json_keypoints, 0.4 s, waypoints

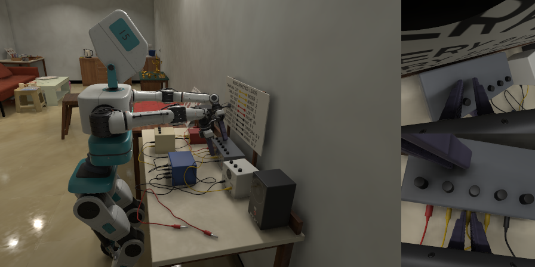R 590 81 49, 28 2 -96, 4 -100 -1, 11. L 678 121 124, 18 -57 -80, -10 -82 56, 22. Base. Camera 236 -1223 696, 19 91 -36, 98 -19 4
{"right": {"points": [556.5, 78.9, 163.9, 589.6, 96.4, 48.9, 590.9, 65.9, 48.7]}, "left": {"points": [657.4, 189.0, 220.5, 676.3, 103.6, 135.7, 680.5, 137.9, 112.4]}, "base": [0.0, 0.0, 0.000]}

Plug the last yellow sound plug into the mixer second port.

{"right": {"points": [555.1, 78.8, 165.4, 587.1, 102.8, 50.0, 588.9, 57.3, 50.0]}, "left": {"points": [657.6, 188.1, 209.3, 676.2, 102.9, 124.1, 680.6, 138.5, 100.3]}, "base": [-0.1, -0.1, 0.000]}
